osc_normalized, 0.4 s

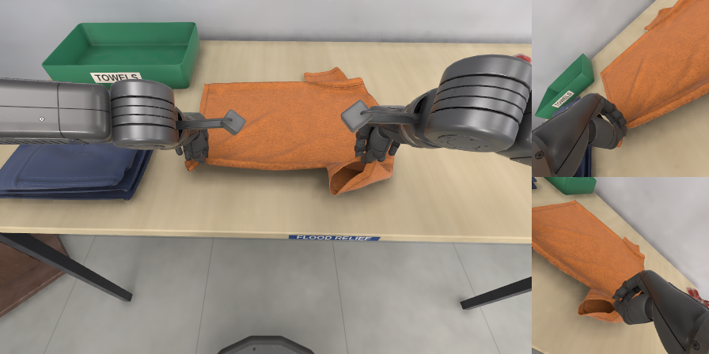R 466 -178 93, 0 0 -100, 100 2 0, 0, tips 17 48 121, 24 57 126, 4 54 125, -13 50 122, -28 52 110. L 508 130 45, 0 0 -100, -100 -2 0, 0, tips 16 -44 122, 20 -58 125, 5 -56 124, -13 -53 122, -28 -55 109. Base. Head 0 43. Camera 163 0 444, 60 0 -80, 0 -100 0

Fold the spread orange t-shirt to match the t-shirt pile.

[0.220, 0.002, 0.107, 0.000, 0.026, 0.001, 1.00, 0.000, 0.000, 0.000, 0.000, 0.000, 0.000, 0.000, 0.000, 0.000, 0.000, 0.000, 0.000, 0.000, 0.000, 0.000, 0.076, -0.001, 0.050, 0.000, 0.027, -0.001, 1.00, 0.000, 0.000, 0.000, 0.000, 0.000, 0.000, 0.000, 0.000, 0.000, 0.000, 0.000, 0.000, 0.000, 0.000, 0.000, 0.000, 0.000, 0.000, 0.000, 0.000]
